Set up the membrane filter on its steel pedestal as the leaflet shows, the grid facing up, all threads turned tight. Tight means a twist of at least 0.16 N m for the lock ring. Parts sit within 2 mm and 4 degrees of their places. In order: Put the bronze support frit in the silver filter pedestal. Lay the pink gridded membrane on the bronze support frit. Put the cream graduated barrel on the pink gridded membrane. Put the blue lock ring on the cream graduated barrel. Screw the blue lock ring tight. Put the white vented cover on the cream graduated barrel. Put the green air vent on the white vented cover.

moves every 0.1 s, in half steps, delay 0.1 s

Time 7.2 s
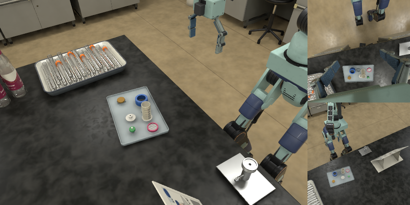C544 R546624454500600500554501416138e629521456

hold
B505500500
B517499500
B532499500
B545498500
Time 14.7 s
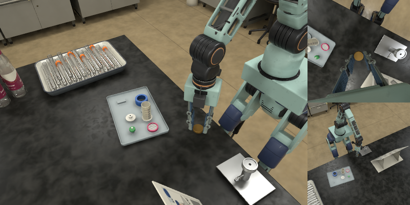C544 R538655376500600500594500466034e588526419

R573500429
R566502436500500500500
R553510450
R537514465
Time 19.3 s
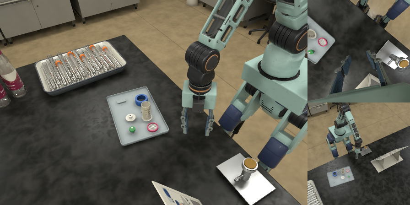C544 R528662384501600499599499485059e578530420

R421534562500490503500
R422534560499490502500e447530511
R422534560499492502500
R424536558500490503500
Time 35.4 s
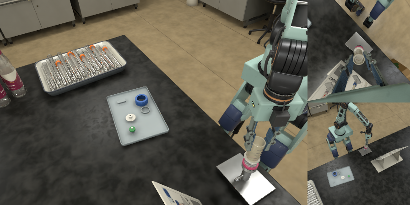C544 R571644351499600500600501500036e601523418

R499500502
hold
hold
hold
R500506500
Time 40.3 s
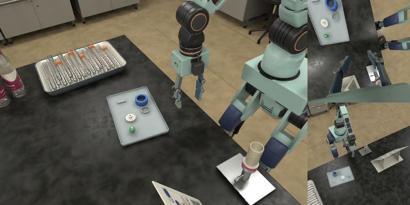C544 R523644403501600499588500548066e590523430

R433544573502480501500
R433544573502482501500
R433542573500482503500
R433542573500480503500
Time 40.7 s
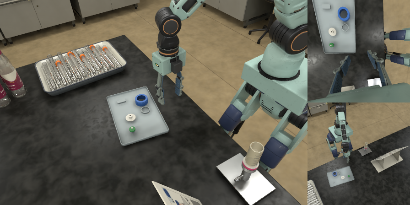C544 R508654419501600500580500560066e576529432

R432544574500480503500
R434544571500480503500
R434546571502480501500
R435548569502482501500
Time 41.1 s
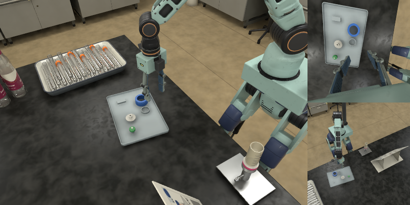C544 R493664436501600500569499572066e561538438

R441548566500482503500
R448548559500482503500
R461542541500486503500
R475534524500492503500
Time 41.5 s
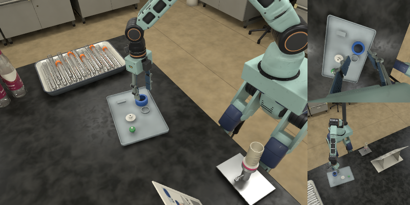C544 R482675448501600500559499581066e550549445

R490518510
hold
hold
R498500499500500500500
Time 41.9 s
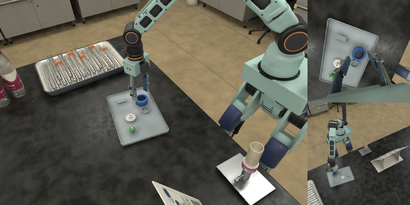C544 R480677449500600500558500581066e548551446

R500500500e499500492
hold
hold
R501518498
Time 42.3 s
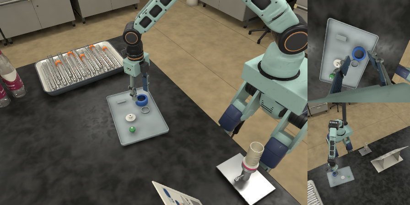C544 R480677449500600500558500581066e548551445

R503534500
R503540500
R500534500
R500522500
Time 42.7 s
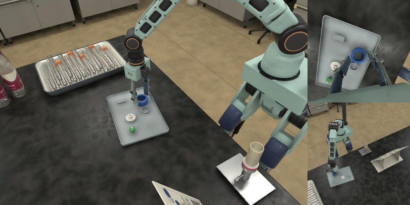C544 R481685449500600500558500581066e545555445

R500510500
hold
hold
R500500500500500500481
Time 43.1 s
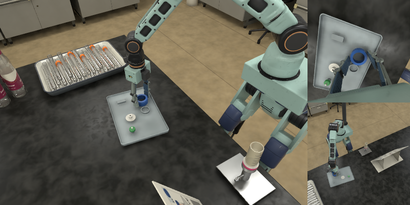C544 R481686449500600500558500581066e545555446

hold
hold
hold
hold
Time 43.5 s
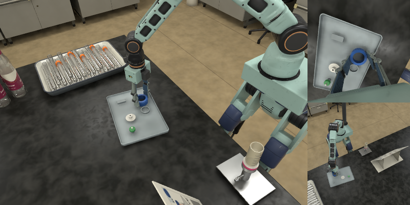C544 R481686449500600500558500581057e545555446

hold
R501482498
R504460495
R514440483500496500500
R525430471500492500500
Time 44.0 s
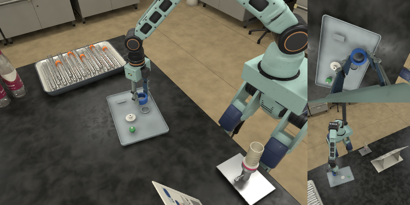C544 R481680448500600500558500581057e549550445

R540430458500480500500
R550436445501470498500
R556444436500464497500
R561452433500464497500
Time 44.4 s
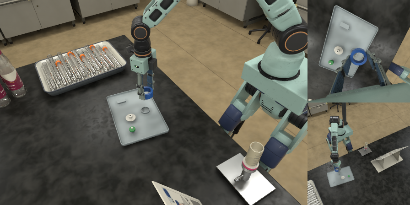C544 R491665438499600500543500590057e561538441

R563460432498464499500
R565464431500464497500
R563468429500464497500
R564472428501464498500
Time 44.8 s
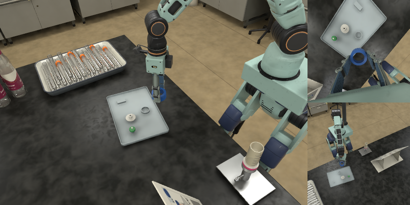C544 R505657423500600500516500599057e574530438

R566472429500464500500
R565470426498464499500
R564472428500464497500
R564472428500464497500
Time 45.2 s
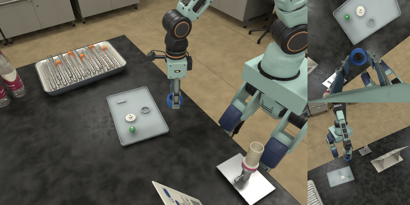C544 R520650407499600500489500599057e585525435

R564472428498464499500
R566472429498464499500
R564472428500466497500
R564470428500464497500
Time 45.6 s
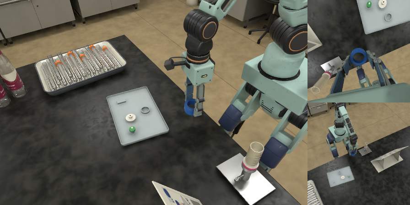C544 R534644391499600500462500592057e594522432

R564470428498464499500
R564472428498464499500
R564474428500464500500
R563476429501466498500
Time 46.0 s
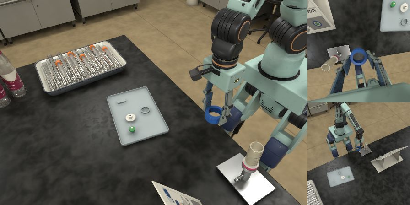C544 R549637375499600500438499578057e600521430

R565476426500464497500
R565482426498464499500
R561492433498464499500
R554502438498466499500
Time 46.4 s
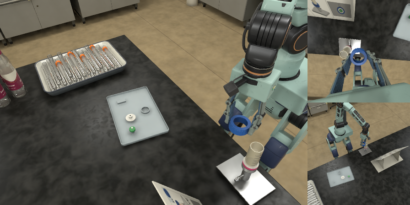C544 R564633359499600500419499558057e601521427

R537514455498476499500
R520522475498488499500
R509516491498494499500
hold
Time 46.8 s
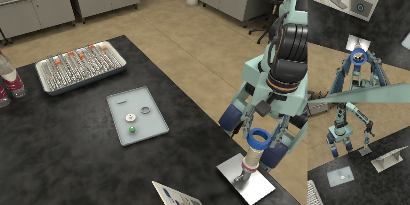C544 R571636351500600500411500545057e597522423

R500500500
hold
R498502499
R498516499
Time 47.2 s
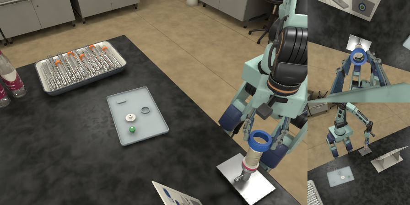C544 R571636351500600500410500544057e597522423

R500530500
R500532500
R500528500
R500516500
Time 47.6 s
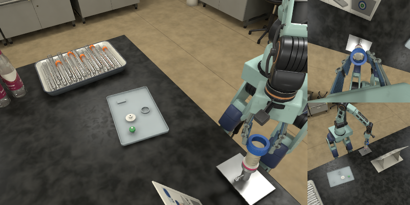C544 R571642351500600500410500544057e593524421

hold
hold
hold
hold
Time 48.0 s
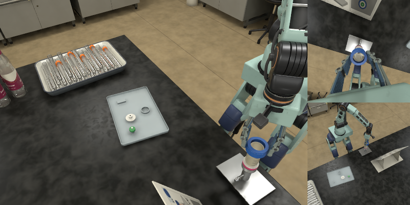C544 R571644351500600500410500544057e593524421

R500504500
R502510501499500502500
R502512501
R500508500
R498508499
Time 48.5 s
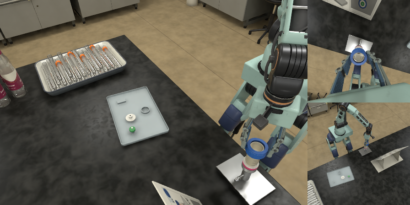C544 R572645351499600499410500544057e593524420

R499508502
R499504502
hold
hold
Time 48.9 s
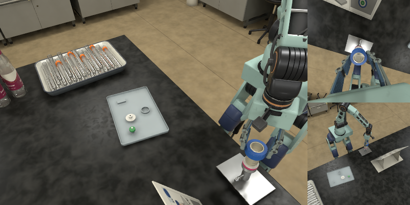C544 R571647351499600499410500544057e592524420

R500514500
R500528500
R501538498
R500542500
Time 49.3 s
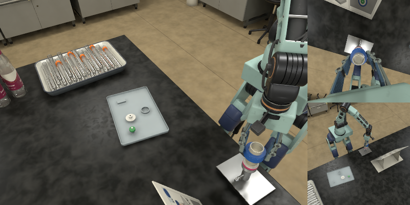C544 R571652351499600499410500544057e589526417

R500536500
R500526500
R502514501
hold
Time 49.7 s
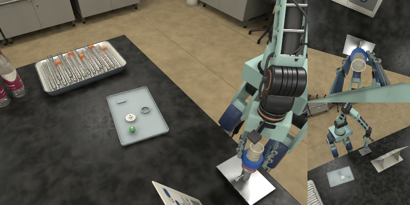C544 R571658351499600499410500544057e586528414

hold
hold
R500508500
R500516500
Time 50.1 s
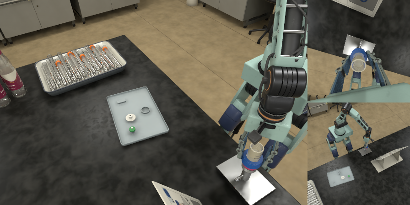C544 R571659351499600499410500544057e586528414

R500516500
R500512500
R500508500
R500508500
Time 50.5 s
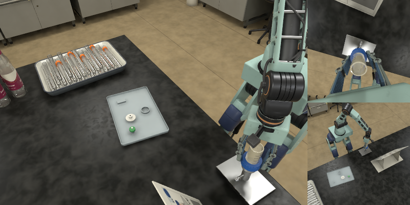C544 R571662351499600499410500544057e584529413

R500508500
R500506500
hold
hold
R500502500500526500500
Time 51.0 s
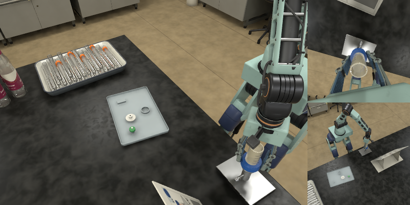C544 R572663351499600499410500544057e584530412

R500502500500554500500
R500502500500580500500
R498500499500600500500
R498500499498610499500
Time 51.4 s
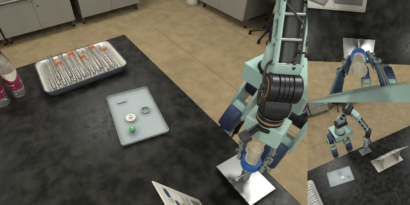C544 R572663351500600500440500580057e587529410

R498500499497610500500
R498500499499608502500
R498500499500608500500
R498500499498608499500
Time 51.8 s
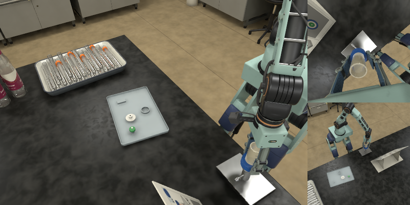C544 R572663351500600500519500598057e592528408

R500500500499610502500
R500500500499606502500
R500500500500610500500
R500500500499606502500
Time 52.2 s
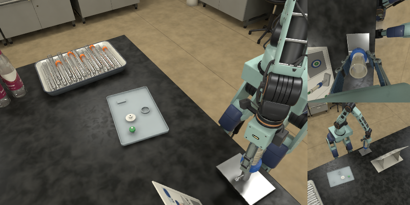C544 R572663351500600499586500551057e596528406

R500500500499606502500e527500487
R500500500500610500500
R500500500500610500500
R500500500500608500500
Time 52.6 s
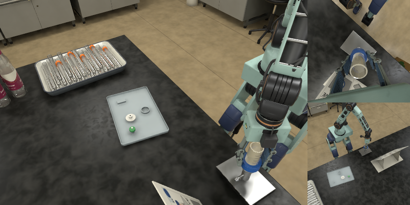C544 R571663351500600499596500471057e601528403

R500500500500608500500
R500500500500608500500
R500500500500606500500
R500500500500610500500
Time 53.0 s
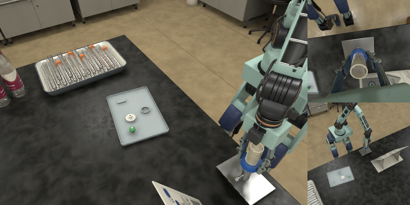C544 R571663351499600499544500410057e605528401

R500500500498608499500
R500500500498606499500e525504486
R501500498500608500500
R501500498500610500500
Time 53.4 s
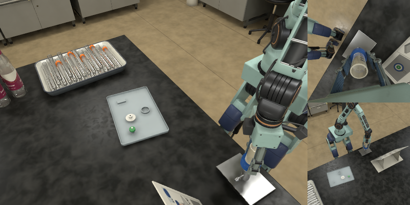C544 R571663351500600500463499407057e611529398

R501500498500610500500
R501500498500608500500
R501500498500608500500
R501500498498608499500
